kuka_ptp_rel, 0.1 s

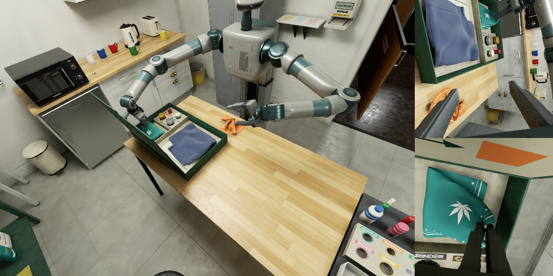R joints 84 26 -97 45 -93 93 -161, 744 -360 78, -20 -18 -96, 4 -98 17, 8. L joints 59 73 -58 116 -47 59 -151, 492 224 275, 0 -87 -50, 0 -50 87, 90. Torso joints 741. Base. Camera 1126 701 978, -45 -51 -74, -66 74 -11

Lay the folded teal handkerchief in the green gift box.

R: PTP_REL {A1 -0.26, A2 2.41, A3 0.58, A4 4.44, A5 -0.40, A6 -2.52, A7 2.26}
R: GRIP(4.8)
L: PTP_REL {A1 0.03, A2 0.00, A3 0.00, A4 0.08, A5 -0.05, A6 -0.04, A7 0.09}
